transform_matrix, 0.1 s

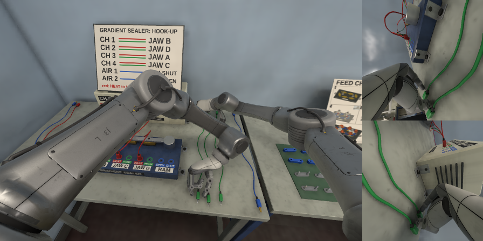R 862 -134 15, 63 -12 -77, 19 98 0, 9, tips 16 33 134, 17 68 136, 7 47 80, -10 44 72. L 379 -65 15, -63 8 -77, -13 -99 0, 15, tips 15 -29 134, 16 -73 136, 7 -47 80, -11 -44 71. Base. Head 0 41. Camera 142 -2 583, 75 0 -66, 0 -100 0
right matrix: -0.752 0.194 0.630 0.862 0.149 0.981 -0.124 -0.134 -0.642 0.000 -0.767 0.015; gripper: 0.009; thumb: 0.016 0.033 0.134; index: 0.017 0.068 0.136; middle: 0.007 0.047 0.080; ring: -0.010 0.044 0.072
left matrix: 0.761 -0.133 -0.635 0.379 -0.104 -0.991 0.084 -0.065 -0.640 0.002 -0.768 0.015; gripper: 0.015; thumb: 0.015 -0.029 0.134; index: 0.016 -0.073 0.136; middle: 0.007 -0.047 0.080; ring: -0.011 -0.044 0.071
base: 0.000 0.000 0.000
head: -0.001 0.721

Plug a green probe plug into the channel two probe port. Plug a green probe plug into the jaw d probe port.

right matrix: -0.752 0.194 0.630 0.862 0.149 0.981 -0.124 -0.133 -0.642 0.000 -0.767 0.016; thumb: 0.016 0.032 0.135; index: 0.017 0.069 0.136; middle: 0.007 0.047 0.081
left matrix: 0.761 -0.133 -0.635 0.379 -0.104 -0.991 0.083 -0.065 -0.640 0.003 -0.768 0.016; gripper: 0.014; index: 0.016 -0.073 0.135
